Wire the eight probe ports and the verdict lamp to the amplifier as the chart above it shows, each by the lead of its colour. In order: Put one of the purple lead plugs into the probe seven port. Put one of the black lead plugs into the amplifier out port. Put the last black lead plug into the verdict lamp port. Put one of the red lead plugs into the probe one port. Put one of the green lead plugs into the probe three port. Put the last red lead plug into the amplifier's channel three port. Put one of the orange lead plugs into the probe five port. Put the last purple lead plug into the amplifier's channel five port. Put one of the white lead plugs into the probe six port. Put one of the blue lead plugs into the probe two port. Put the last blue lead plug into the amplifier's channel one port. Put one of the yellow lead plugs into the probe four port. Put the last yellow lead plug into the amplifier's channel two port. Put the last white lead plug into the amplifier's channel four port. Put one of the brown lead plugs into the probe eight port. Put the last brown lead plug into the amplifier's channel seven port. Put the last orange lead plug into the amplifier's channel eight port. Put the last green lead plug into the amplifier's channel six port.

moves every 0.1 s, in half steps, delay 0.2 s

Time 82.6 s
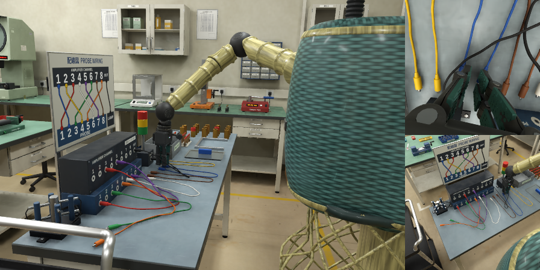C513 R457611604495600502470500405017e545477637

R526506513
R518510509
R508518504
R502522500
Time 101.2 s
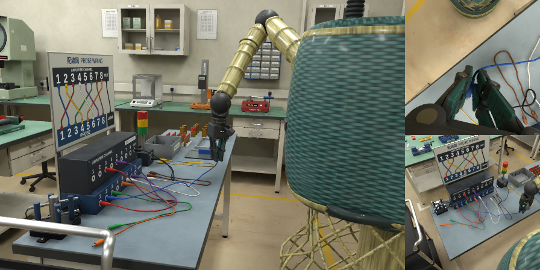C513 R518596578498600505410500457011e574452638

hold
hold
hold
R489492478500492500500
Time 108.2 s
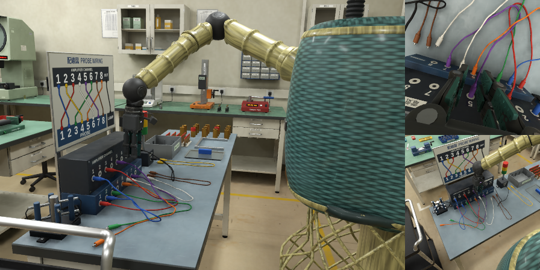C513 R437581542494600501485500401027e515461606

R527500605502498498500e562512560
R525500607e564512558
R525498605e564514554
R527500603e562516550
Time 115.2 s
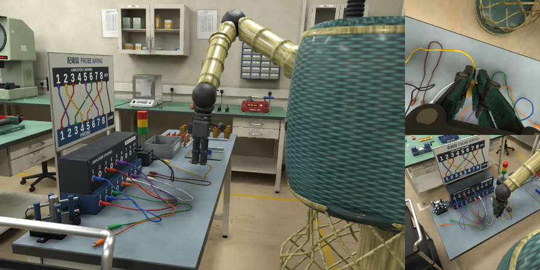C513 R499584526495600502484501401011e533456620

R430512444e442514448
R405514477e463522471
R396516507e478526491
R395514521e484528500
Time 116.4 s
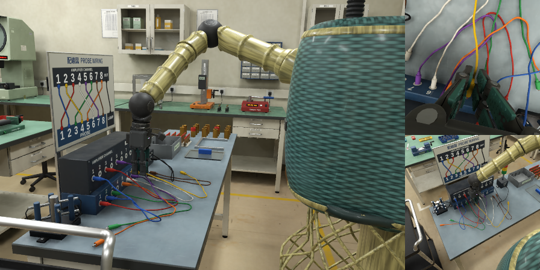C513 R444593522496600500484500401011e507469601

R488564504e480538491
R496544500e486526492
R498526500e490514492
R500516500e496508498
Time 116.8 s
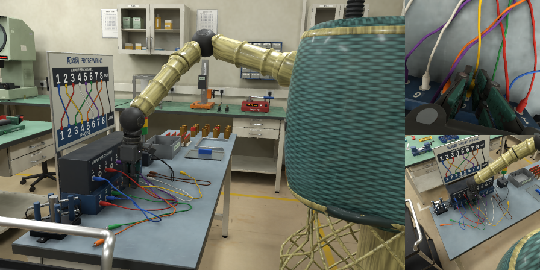C513 R437606524496600500483500401011e502479599

Re498504500
hold
hold
hold
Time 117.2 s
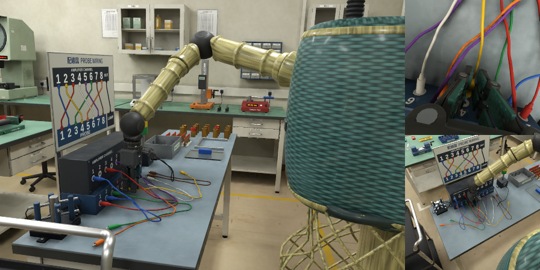C513 R437609524495600500483500401011e500481598

hold
hold
hold
hold
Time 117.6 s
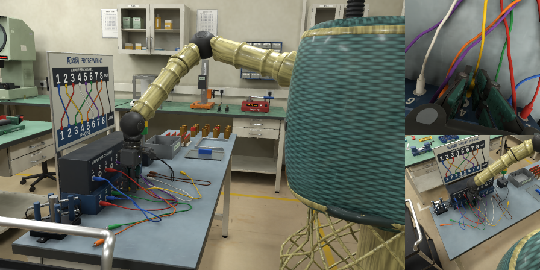C513 R437609524495600500483500401011e500481598

hold
R490500502
R480500503
R478500503
R480500503
R482500501500500502500e496510498
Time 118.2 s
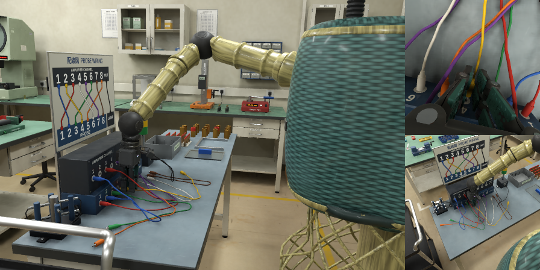C513 R435609524495600500483500401011e500481597

R482500501
R482500501
hold
R494500498
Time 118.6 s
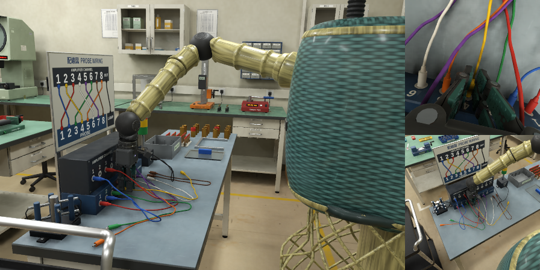C513 R432609525496600501483500401011e499483597

R498500498
R500498498
R502498496500500500500
hold
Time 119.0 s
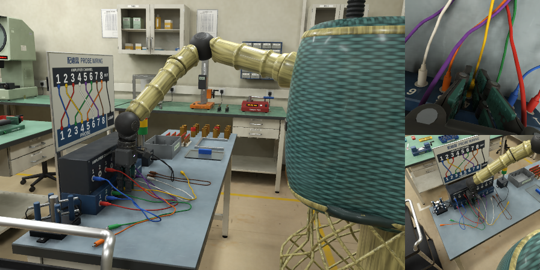C513 R432609525495600501483500401011e499482597

hold
hold
R500498498500500500515
hold
hold
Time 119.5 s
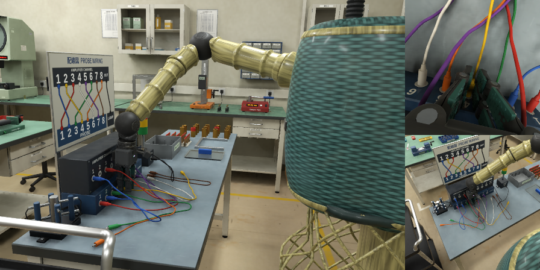C513 R432609525495600501482500402011e499482597

hold
R500496500
R502476500
R502452498e516476512
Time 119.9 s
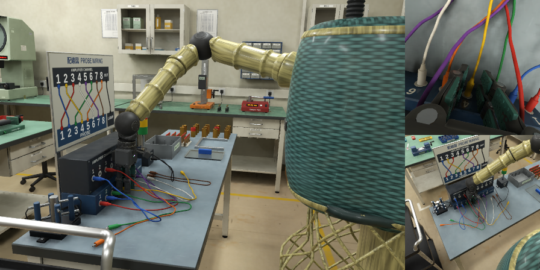C513 R432609525495600501482500402027e499482596

R504426498e522464515
R508412500e528452515
R510406504e533448517
R516414510500502500500e535452519
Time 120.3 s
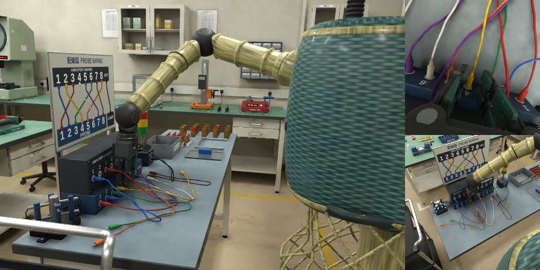C513 R433599524495600501482500402027e502477599

R531440533500514500500e545460533
R548472556500530498500e551474546
R560492572500536498500e558480554
R564498578500538498500e562482554
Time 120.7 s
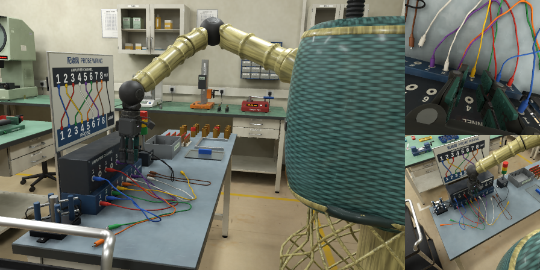C513 R437582528494600501478500402027e511466604

R564500576500538498500e566486556
R564500578500538498500e570490556
R566500578502538498500e572494554
R564500578502536498500e576496554
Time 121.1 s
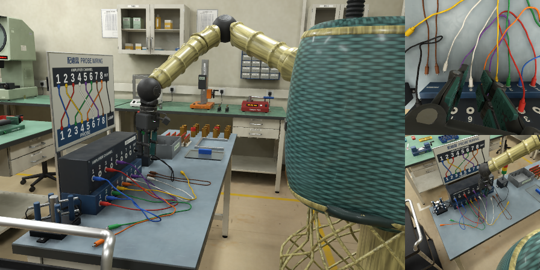C513 R451581544495600502451499413027e525462616

R564500578500536498500e578498552
R564500578500538500500e582500551
R566498576502538500500e586508551
R564500576502538498500e587514549
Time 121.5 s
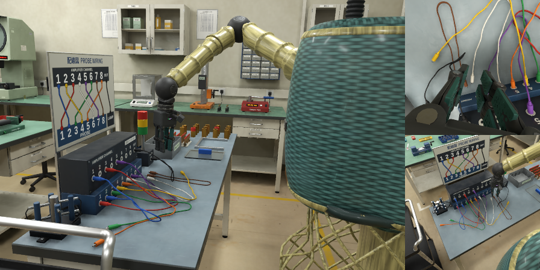C513 R465581562496600503429499430027e543461629

R558512572502536498500e577520542
R550530562502530498500
R531562537500518498500
R514586514e476534503
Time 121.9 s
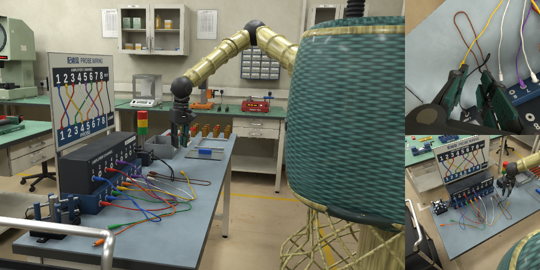C513 R479582578497600504412499453027e562464640

R504580502e464530497
R500556500e472522497
R502526498
R502506498
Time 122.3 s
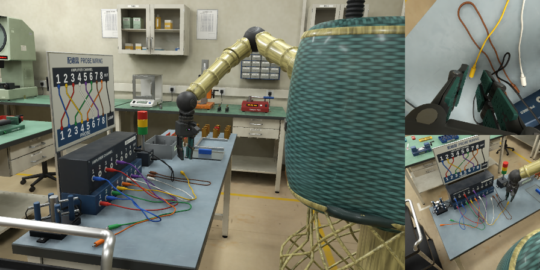C513 R483598583498600504408500460027e561471642

R500500498
hold
hold
hold
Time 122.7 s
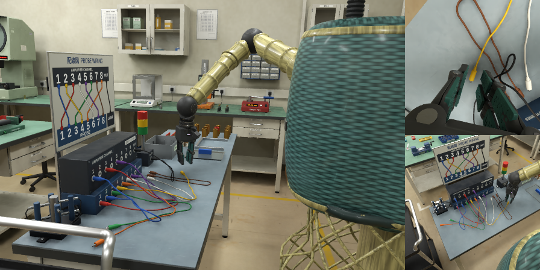C513 R483601584498600505408500460027e559473642

R498520496500500500494
R496544492
R498554494e466524493
R498550496e474526497
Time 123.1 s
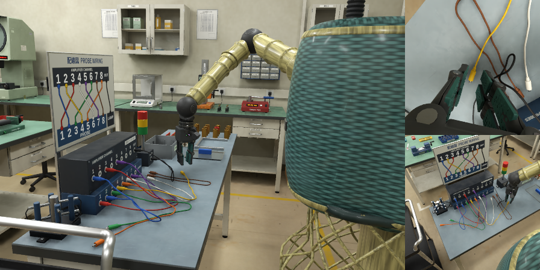C513 R483603583498600504408500460023e557473642

R500538498
R500528498
R500514498
hold
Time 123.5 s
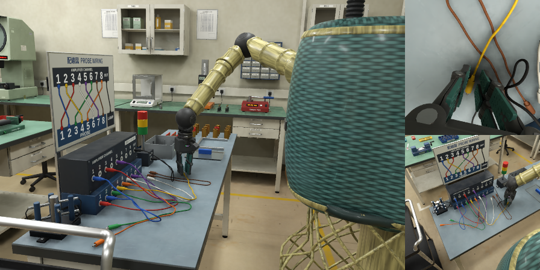C513 R482614583498600505408500460021e551478640

R502500500
R502500500500500500479
hold
hold
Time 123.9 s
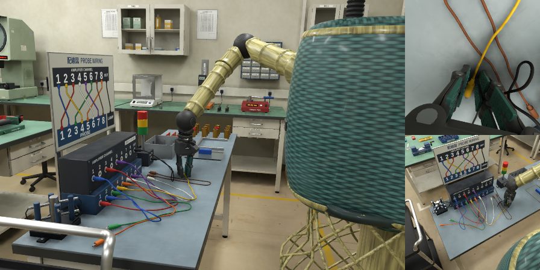C513 R482616583498600505408500460020e550479640

hold
R500496498
R500474498
R498448500e526480505
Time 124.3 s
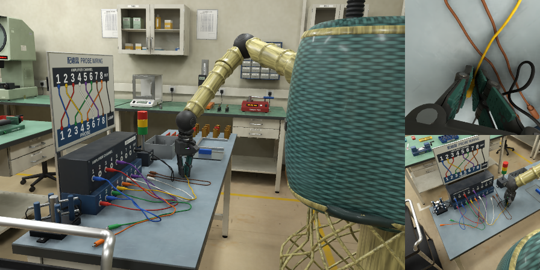C513 R483616583498600505408500460012e550479640

R498420500e540470507
R500400500e552456508
R498390498502492500500e550456504
R492396490502480498500e538460499
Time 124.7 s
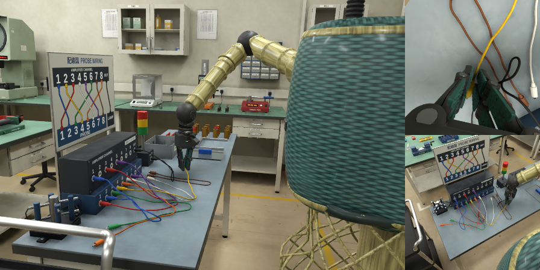C513 R482605583498600505408500460011e556474641

R475422463500472498500e493462482
R456450435500468498500e445462462
R443478416500468498500e414470449
R439494410500470500500e406482445
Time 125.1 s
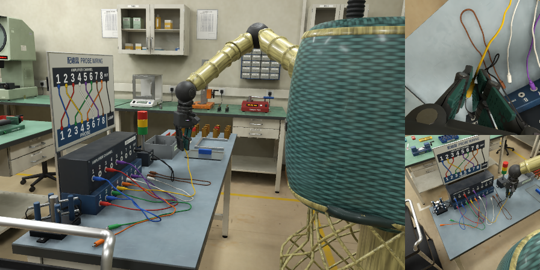C513 R480583579497600504415499448011e562465640

R439500408500472502500e408490443
R439500410498472502500e412496441
R439500408498472502500e416498439
R437500408498472502500e418502437
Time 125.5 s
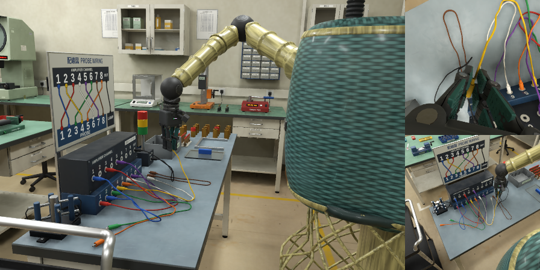C513 R467581560497600505429501430011e542460628

R437500408498472502500e424506438
R437500408498472502500e426510436
R439500410500472502500e430514436
R439500410500472502500e432516432
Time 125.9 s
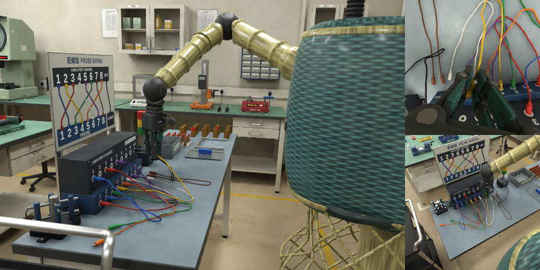C513 R453581540496600503446501416011e523460613

R437500408498472502500e436518432
R437502408498472500500e438522430
R439506412500470502500e442528432
R442514420500472502500e448530436
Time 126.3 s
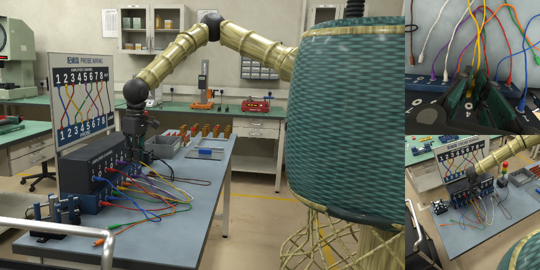C513 R439581520496600502465500406011e508463598

R462524451500484502500e463528457
R481532481
R494526498498500502500
R498514500
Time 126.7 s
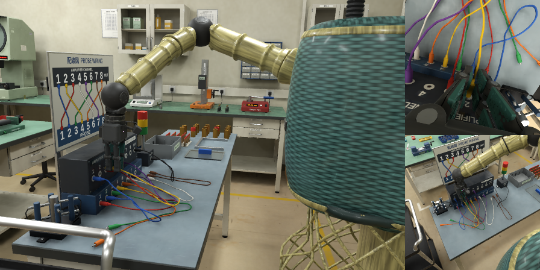C513 R428584503496600502483501401011e497470584

R498506498
hold
hold
R500498502
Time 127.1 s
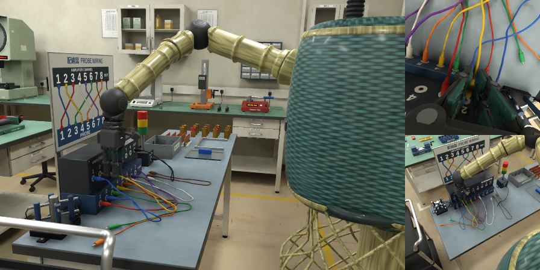C513 R427588503495600501483500401011e495472584

hold
hold
R500502500500498502500
R500502500500498504500
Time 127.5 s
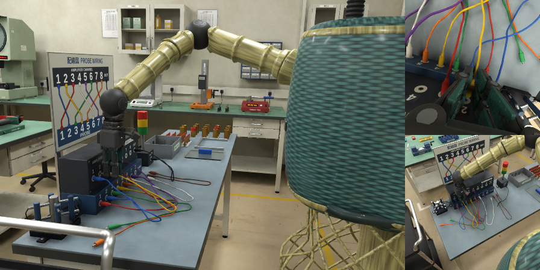C513 R427588503495600501483500401011e495472584

R496500502
R492500502
R488500500
R484500501
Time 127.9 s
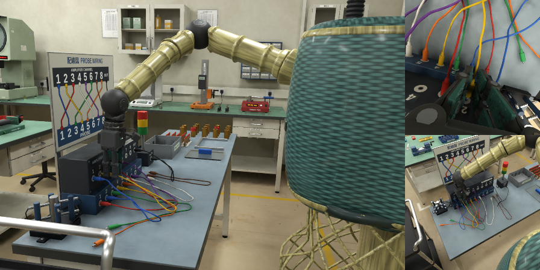C513 R426588503493600501484500401011e495472584

R482498501
R482498501
R482500501
hold
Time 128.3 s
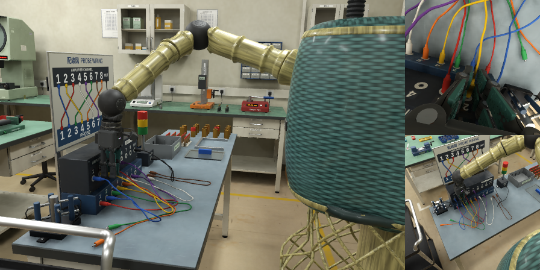C513 R425588504494600501483500401011e495473583

R494500500e500502502
R500498498e502500504
R502498498e502498502
R504498496e502496500
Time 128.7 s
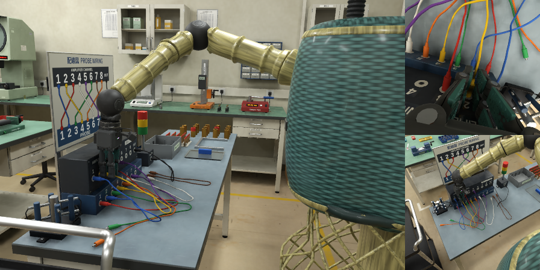C513 R423588504494600501483500401011e494473583

hold
hold
R502498498
R500498498500498500515
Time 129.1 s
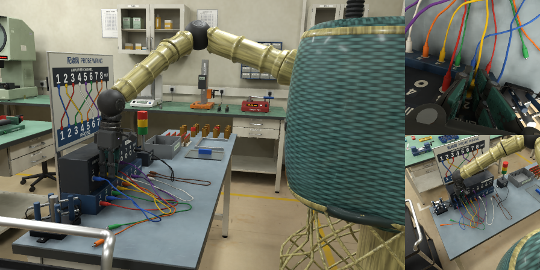C513 R424588504493600501483500401011e495472583

hold
hold
hold
R502496500
R510480502e508490508
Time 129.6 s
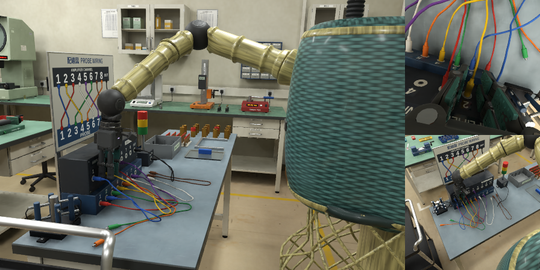C513 R424588504493600501484500401027e495472583

R520462509500502500500e519478521
R533464539500508500500e533472539
R540476571500512500500e546474559
R541488589500514498500e552482570
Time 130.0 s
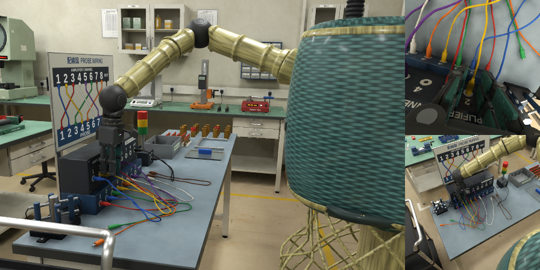C513 R426584505493600501483500401027e497470585

R541496595500516498500e554490570
R541500595500516498500e556494570
R541500595500516498500e558496568
R539498595500516498500e560496564
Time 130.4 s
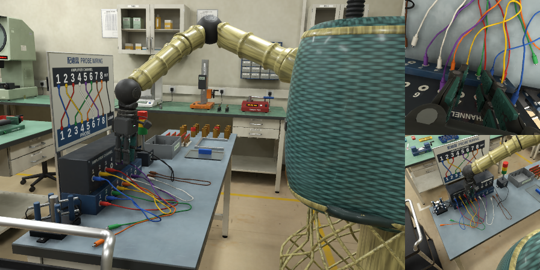C513 R435581523493600501473499404027e508465600

R541500597502516498500e562498562
R541500595502516498500e564500560
R539502593500516498500e566504558
R535512587500516498500e560512554
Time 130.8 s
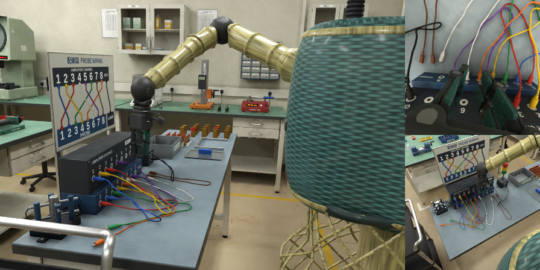C513 R444581544494600502462500408027e522464615

R534532579500514498500
R522564549500508498500
R507584516e480538501
R500578498e470534493
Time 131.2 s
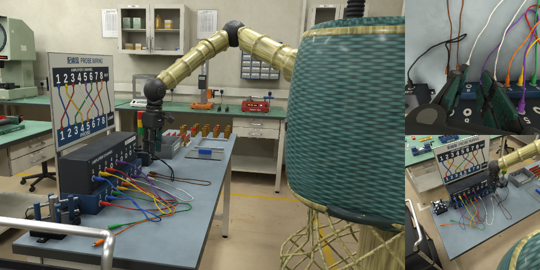C513 R452584564495600502451499413027e536467627

R500554496e476524493
R502524500e490512498
Re498506500
hold
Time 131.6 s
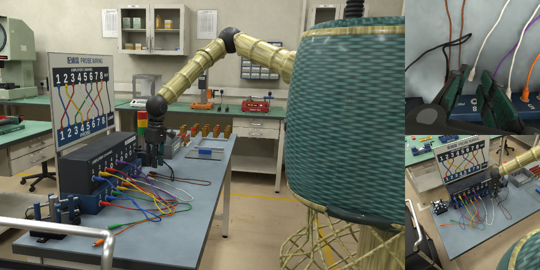C513 R453600566496600502450500413027e531474627

R498500498
R500500498
hold
R498510498500500500493
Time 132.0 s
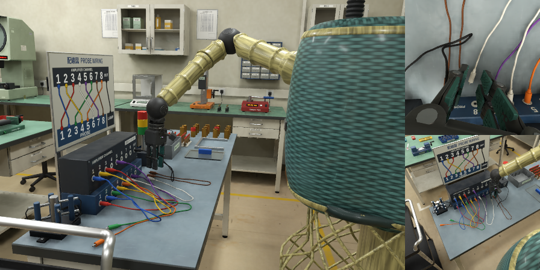C513 R453601566496600502450500413027e531475627

R494532496
R494548494
R496552496e478528493
R498544498e484530497
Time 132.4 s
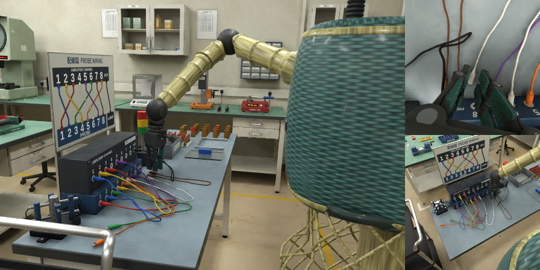C513 R452604566496600502450500413020e529476626

R500534498
R500520498
hold
hold
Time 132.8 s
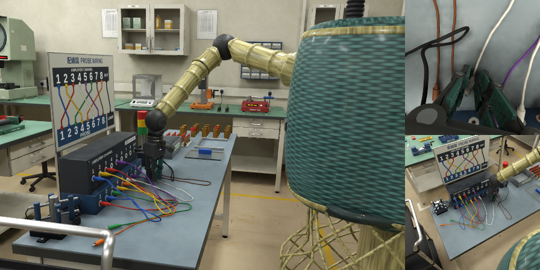C513 R452614565496600502450500413020e524482624

R500500500500500500480
R500500500
hold
hold
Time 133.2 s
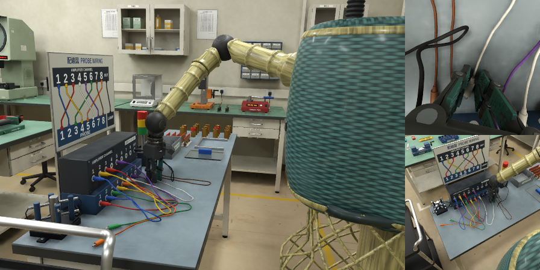C513 R452615565496600502450500413019e524482624

R500486498
R500464498
R500434500e524470509
R500410500e536458513
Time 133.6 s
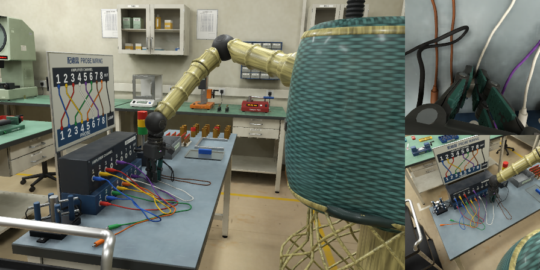C513 R452614565496600502450500413011e524481624

R500396500e540450511
R500392500e540450509
R491406482502496500500e520458497
R476434451502486500500e483470473
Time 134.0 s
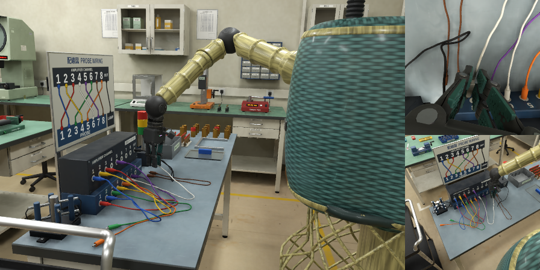C513 R452596565495600502450499413011e532472627

R462464425500478498500e451482454
R455488409500478498500e436492444
R453498404500478500500e430502438
R453500404500476502500e432506438
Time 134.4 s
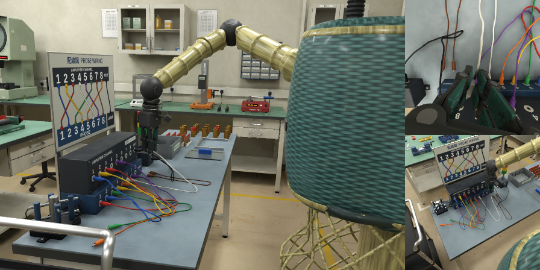C513 R447581556495600502459500409011e529465622

R453502404498476502500e434510438
R453510406498478502500e436514436
R462522429500482502500e448520446
R479530465e469522471
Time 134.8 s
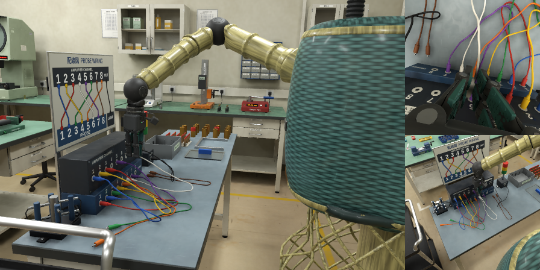C513 R437581535495600502475500403011e514466607

R492528490
R496518500
R498510500
hold
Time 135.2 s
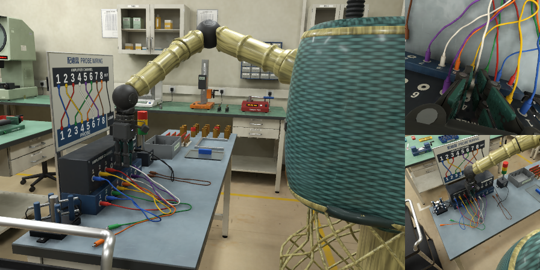C513 R431586525495600501483500401011e506470599

hold
hold
hold
hold
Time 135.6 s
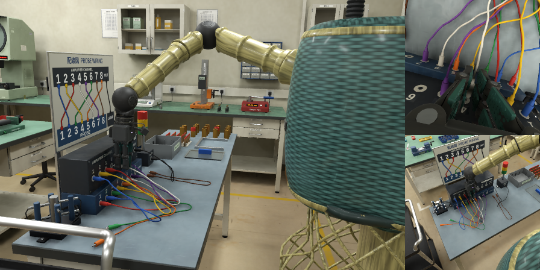C513 R430588525494600501483500401011e505471599

R500502500
R498502500
R496502500
R492500500
R488500502
